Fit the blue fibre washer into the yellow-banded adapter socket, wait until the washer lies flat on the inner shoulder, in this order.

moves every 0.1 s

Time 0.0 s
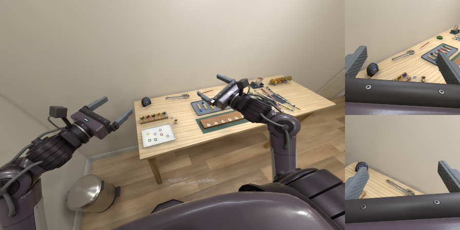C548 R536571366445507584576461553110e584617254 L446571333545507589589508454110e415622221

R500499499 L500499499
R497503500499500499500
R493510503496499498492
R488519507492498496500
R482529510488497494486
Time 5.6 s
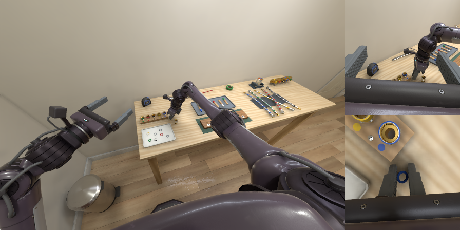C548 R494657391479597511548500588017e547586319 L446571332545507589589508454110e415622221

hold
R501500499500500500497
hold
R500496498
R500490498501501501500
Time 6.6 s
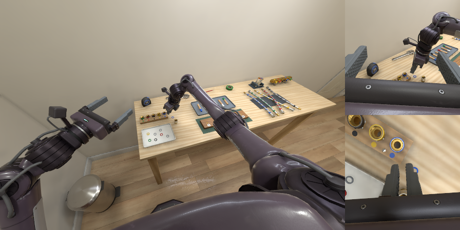C548 R489643390478595520564499577010e550587318 L446571332545507589589508454110e415622220

R472491493502514503500
R471498493502514503500e485510494
R475503493503512503500
R483504495502509502500
R490502497501505501500
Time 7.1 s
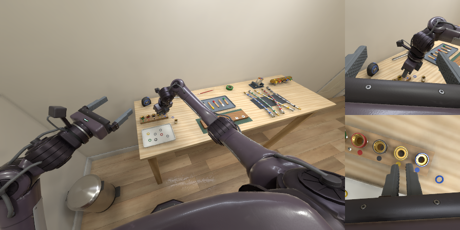C548 R476643387479594528579500561010e545591315 L446571332545507589589508454110e415621221

hold
hold
R501499499
hold
R501499499500501500506
R507499501
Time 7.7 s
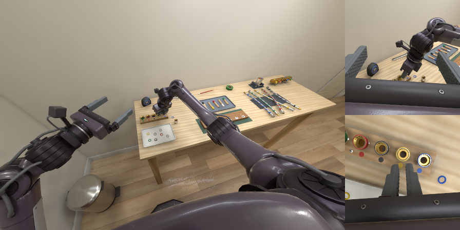C548 R476643387479594528580500560010e544592315 L446571332545507589589508454110e415621221

R514499503498499499516
R524500506496499497500
R531500508496499496500
R535503509495499496500
R534507508495499496500
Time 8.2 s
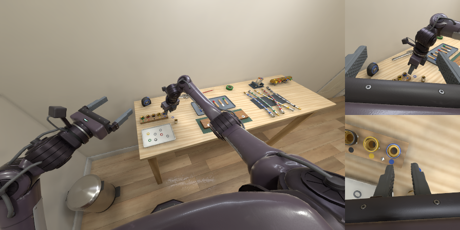C548 R489644391484596522579500561026e547587318 L446571332545507589589508454110e415621220

R525516506496499497500
R516523503496499497500
R506523500
R501518499
R500513498
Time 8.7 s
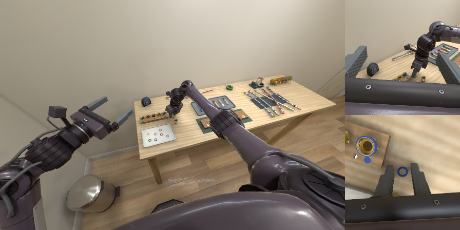C548 R496655393487598516578500562026e547586318 L446571332545507589589508454110e415621220

R500507499
R501503498
hold
hold
R500500498500500500497
hold
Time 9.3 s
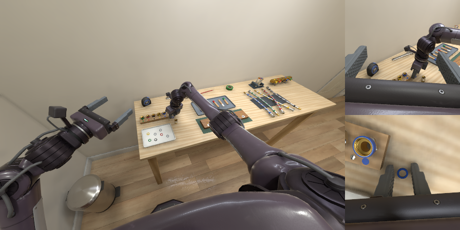C548 R496657393487598516578500562026e546586318 L446571332545507589589508454110e415621221

hold
R501500499500500500497
hold
R501500499500500500497
hold
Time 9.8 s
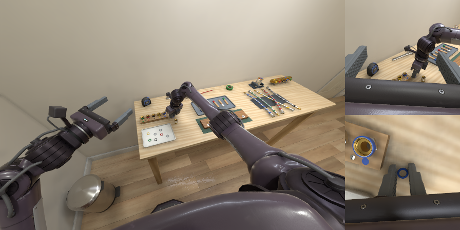C548 R496657393487598516578500562018e546586318 L446571332545507589589508454110e415621221

R500500498500500500497
hold
hold
R501500499500500500496
R501500499500500500508
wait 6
R500497498
R500492498
R499484499
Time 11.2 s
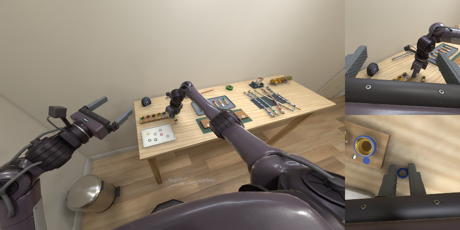C548 R496656393487598516578500562017e546586318 L446571332545507589589508454110e415621220

R498478498501501501500
R493472496503502502500e500500500
R487470494503502502500e497501499
R477477491503502502500
R469487489503503503500
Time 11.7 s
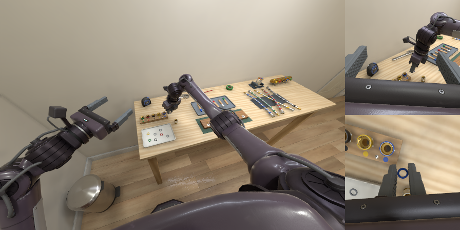C548 R489643391485597521580500560017e546586318 L446571332545507589589508454110e415622220

R467496488503503503500
R471502489503502502500
R479503492502501502500
R488502495502501501500
R495501497
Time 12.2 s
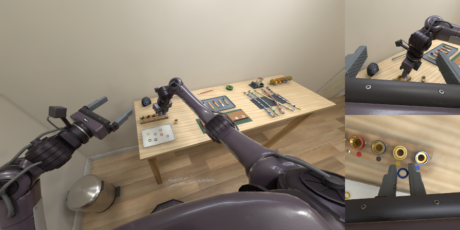C548 R476643387482595526583500556017e542589316 L446571332545507589589508454110e415622221

R499500498
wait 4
R502499499
hold
hold
hold
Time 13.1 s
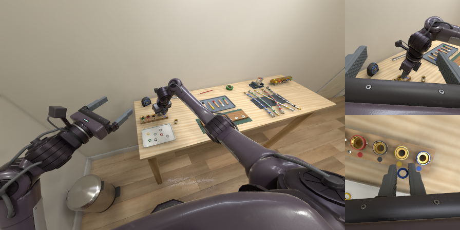C548 R476644387482595526583500556017e542590316 L446571332545507589589508454110e415621220

R497500504
R493500509
R491502513
R491505514
R494506508
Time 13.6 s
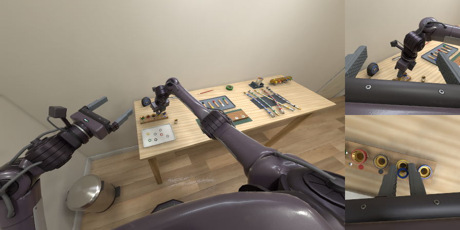C548 R472645392483595526583500556017e536585318 L446571332545507589589508455110e415621220

R499505502
R501503499
R502502499
R501502499
hold
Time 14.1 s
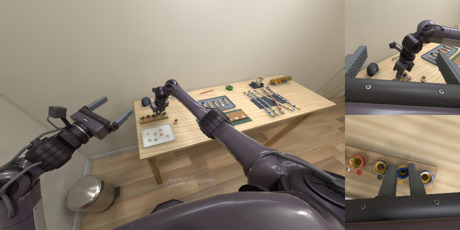C548 R471647393482595526583500556017e535584318 L446571332545507589589508454110e415622220

hold
hold
R501501498500500500515
R501501498500500500509
hold
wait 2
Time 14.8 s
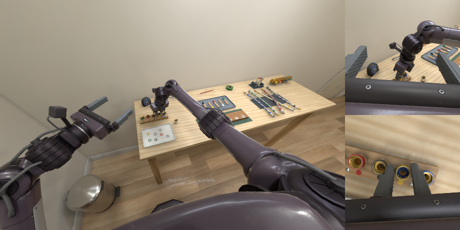C548 R471648393482595526583500556026e535585318 L446571332545507589589508454110e415621220

hold
R501495498
R502489497501500501500
R505482494504500503504
R509477487507500505500e527522491
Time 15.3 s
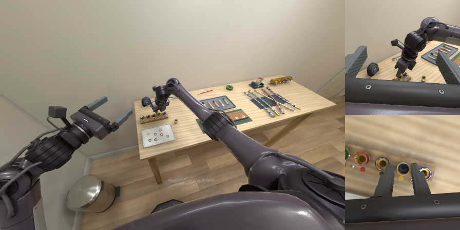C548 R472644392481594529583500556026e539587317 L446571332545507589589508454110e415621220

R514475481509500507511
R518477475511500508500
R520482471511500508510
R520486471510500507500
R517489474509500506500
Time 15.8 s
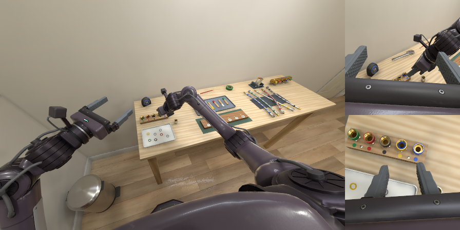C548 R482632378468581548583500556043e562601306 L446571332545507589589508454110e415622221

R512493481506500505500
R507497489503500503500
R503499495
R501500498500500500503
hold
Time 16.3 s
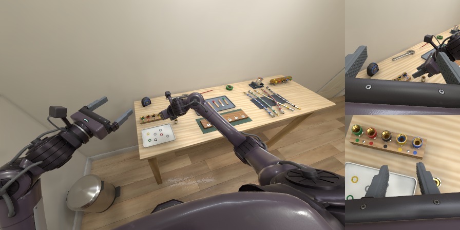C548 R485631374465578552583500556043e571604301 L446571332545507589589508454110e415622221

R500499499
hold
R500499499501500500503
R500499499501500500503
R501499499500500500503
hold
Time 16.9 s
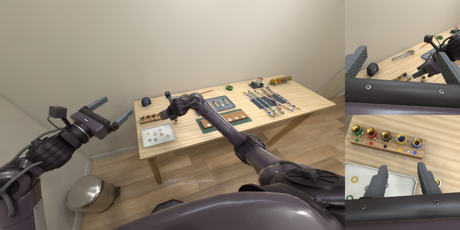C548 R485631374465578552583500556046e571604301 L446571332545507589589508454110e415622221

R500499499
hold
hold
hold
hold
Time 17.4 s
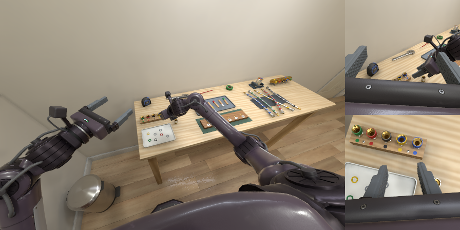C548 R485631374465578552583500556046e571604301 L446571332545507589589508454110e415622221

hold
hold
hold
hold
hold
